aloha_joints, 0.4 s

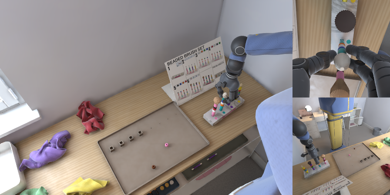R joints 85 82 -108 111 -68 -9 -59, 541 -607 160, 1 1 -100, -100 6 -1, 16, tips 0 -21 175, 15 18 177, -15 16 177. Torso joints 879. Base. Camera 133 215 1258, 50 -35 -79, -64 -77 -6
[1.483, 1.426, -1.888, 1.930, -1.186, -0.153, -1.038, 0.10, 0.000, -0.021, 0.175, 0.015, 0.018, 0.177, -0.015, 0.016, 0.177, 0.879, 0.000, 0.000, 0.000]

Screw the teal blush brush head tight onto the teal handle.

[1.503, 1.423, -1.913, 1.931, -1.180, -0.154, -1.740, 0.06, 0.000, -0.017, 0.176, 0.015, 0.014, 0.178, -0.015, 0.014, 0.178, 0.880, 0.000, 0.000, 0.000]
